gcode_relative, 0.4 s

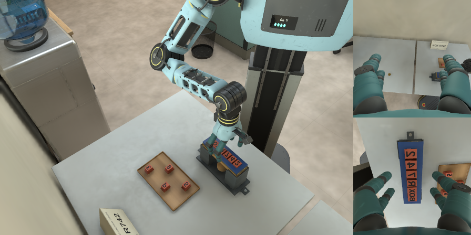R 346 -144 148, 3 3 -100, 78 -62 1, 75, tips 19 -46 131, 19 45 131, -19 46 131, -19 -45 131. L 449 159 554, 66 -44 -61, -54 -84 1, 112, tips 19 66 131, 19 -66 131, -19 -66 131, -19 66 131. Base. Camera 863 -132 882, -63 -20 -75, -25 97 -6

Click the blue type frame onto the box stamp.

T1 G91 G1 X30.8 Y9.6 Z48.7 A16.6 B-13.0 C-3.7 S75.7
T2 G91 G1 X-0.4 Y-0.2 Z0.2
